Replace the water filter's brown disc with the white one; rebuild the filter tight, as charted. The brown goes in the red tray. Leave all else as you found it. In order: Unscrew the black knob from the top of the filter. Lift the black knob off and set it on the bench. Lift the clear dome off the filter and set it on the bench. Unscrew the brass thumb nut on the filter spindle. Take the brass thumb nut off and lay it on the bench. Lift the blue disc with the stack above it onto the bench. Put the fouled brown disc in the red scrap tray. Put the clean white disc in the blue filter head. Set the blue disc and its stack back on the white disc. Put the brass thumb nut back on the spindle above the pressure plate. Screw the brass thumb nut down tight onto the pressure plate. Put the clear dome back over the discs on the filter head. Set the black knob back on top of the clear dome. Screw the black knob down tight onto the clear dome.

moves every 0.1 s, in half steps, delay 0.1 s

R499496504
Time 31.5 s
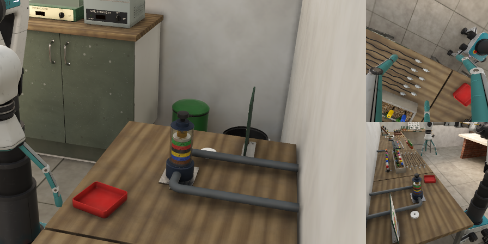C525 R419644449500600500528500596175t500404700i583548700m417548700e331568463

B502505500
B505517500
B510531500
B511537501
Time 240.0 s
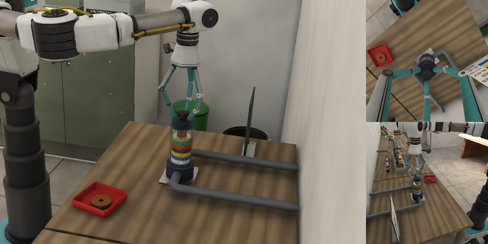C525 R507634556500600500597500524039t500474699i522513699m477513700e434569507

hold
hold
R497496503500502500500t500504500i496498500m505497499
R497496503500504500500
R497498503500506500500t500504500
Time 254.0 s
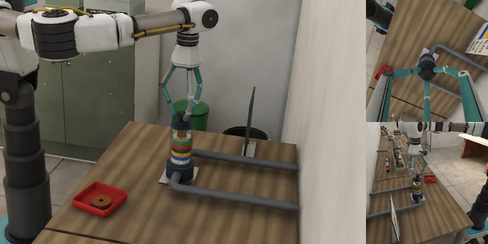C525 R507634557500600500597500474039t500474700i523513700m477513699e434569507

R499498504500502500500t500503500i497498500m502499500
R497498503500504500500t500505500i495497500m504498500
R497498503500506500500t500505500
R497498503500514500500t500505500i495497500m504498500
R499498502500550500500t500500499i499499500m504498500
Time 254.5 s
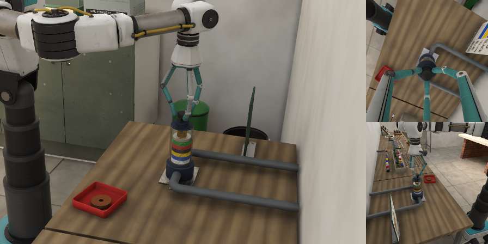C525 R507634557500600500596500471031t500478700i519511700m481512699e434569507

R499498502500592500500t500506498i492495497m506496498
R499498502500624500500t500519493i476487490m522486491e500494500
R499498504500638500500t500531488i462480481m534478483
R499498504498644499500t500525491i468484486m528481487
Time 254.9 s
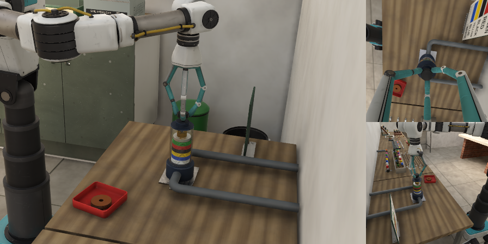C525 R507635557499600500571501429027t500480699i518509699m483511699e434568507

R499498502498646499500i469485487
R497496501500646500500t500523492
R497496501500644500500m528480487
R497496501500644500500
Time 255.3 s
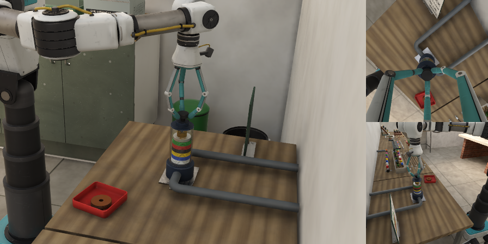C525 R507635557499600500496500400027t500481698i517509699m483512699e434568507

R497496501500644500500
R497496503500646500500
R497496503500646500500i468486487m527480487
R497496503500644500500
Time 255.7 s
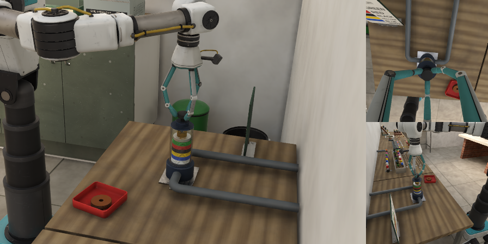C525 R507635556500600501425500434027t500481698i517509699m483511699e434568507

R497496503500640500500t500526491i464484484m531477484
R496496505500622500500t500529489i461481481m536475481
R498496506500600500500t500532487i457479478m540473478
R498496506500584500500e500492500
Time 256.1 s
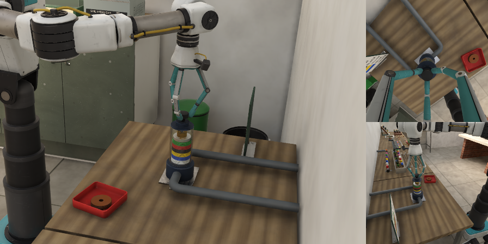C525 R507635556500600501401500511026t500481698i517509699m482511699e433569506

R498496506500576500500
R498496506500574500500
R498496506500572500500
R498496506500572500500
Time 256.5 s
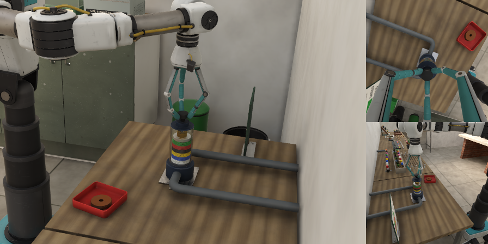C525 R507635556500600501414500551026t500481698i517510699m482511699e433567506

R498496506500572500500
R498496506498574499500
R500496506498574499500
R500496506500574500500
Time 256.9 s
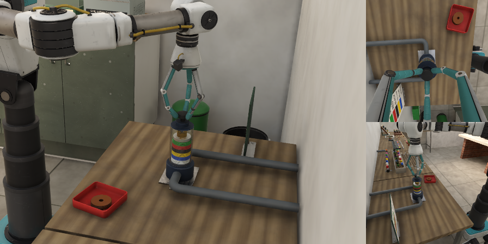C525 R507635556500600500438500578026t500481698i517509699m483511699e433567506

R500496506500572500500
R501496504500572500500t500532488i456481478m538472478
R501496504500572500500
R499496504500574500500
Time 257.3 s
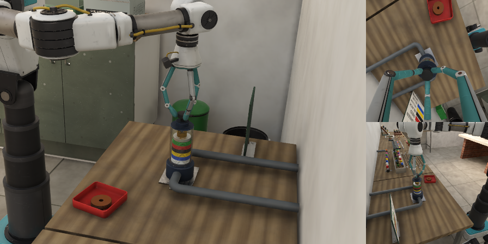C525 R507635556500600500474500597026t500481698i517509699m483512699e433567506

R499496504500572500500
R499496504500558500500i455482478m536470479
R499496504498544499500
R499496504498532499500
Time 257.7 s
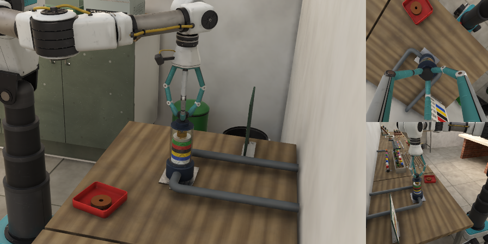C525 R507635556500600500511500599026t500481698i518508699m485512698e434567507

R497498503500496500500i454484478m535468479
hold
hold
hold
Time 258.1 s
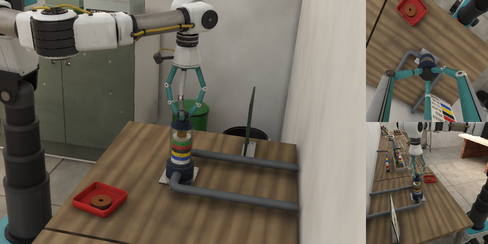C525 R507635556500600500512500599026t500481698i517509699m484512699e433567506

hold
Rt500524492i465485485m529478485
R499492502t500508497i487495496m510491496
R499472504t500499500i501500500m499500500
R497446503498500499500t500499500i501501500m499500500
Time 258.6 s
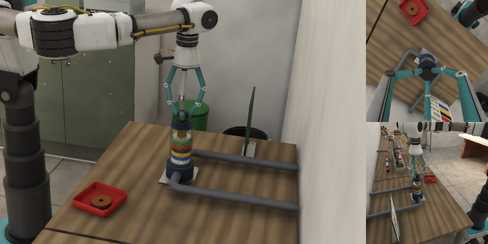C525 R507634556500600500511500599029t500479698i519510700m482512699e433567506

R492406506498496499500t500498500i501501500m499500500
R477382507498488499500t500498500i501501500m498501500
R444384515500468500500t500491500i508505500m492504500
R410400522500448500500t500486501i512508500m487506501
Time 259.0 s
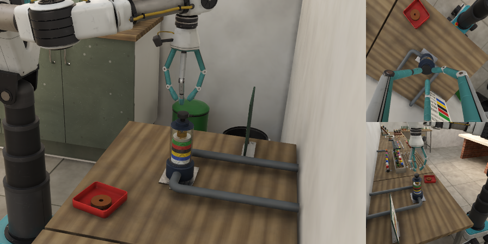C525 R502616558500600500501500600040t500474698i523513699m478514699e432560506

R381420527500432500500t500482501i516509500m484508500
R371438530499426502500t500481501i516509500m484508500e447466457
R387452527499434502500t500482500i516509500m484509500e451462464
R409466524499448502500t500482500i516509500m484509500e460466474
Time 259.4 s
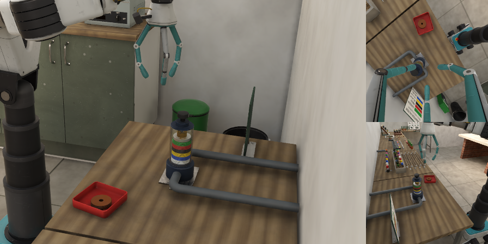C525 R485607561501600500467501594080t500452699i540523700m460523699e424554499

R444480517499468502500t500483500i516509500m484509500e476484483
R471490509t500483500i515509500m484509500
R490496505501494503500t500483500i515509500m484509500
Rt500483500i515509500m485509500
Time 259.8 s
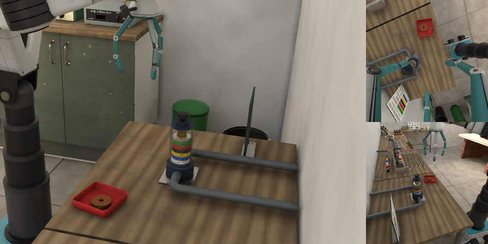C525 R478604563501600500454501589126t500430700i560534700m440535700e421551497

Rt500483500i515509500m485508500
Rt500483500i515509500m485508500
Rt500485500i514508500m486508500
hold
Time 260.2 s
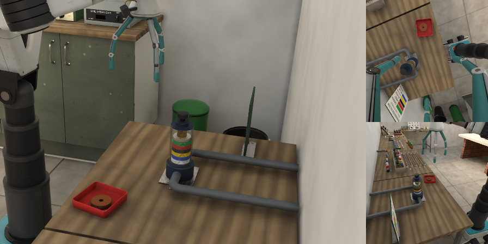C525 R478604563500600500453500589172t500407700i580546700m420546700e421551497

hold
hold
hold
hold
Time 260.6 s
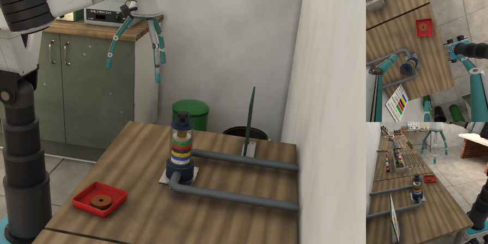C525 R478604563500600500454500589175t500404700i584548700m416548700e421551497

hold
hold
hold
hold
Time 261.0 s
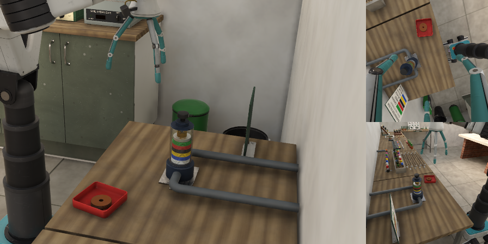C525 R478604563500600500454500589175t500404700i584548700m416548700e421551497

done
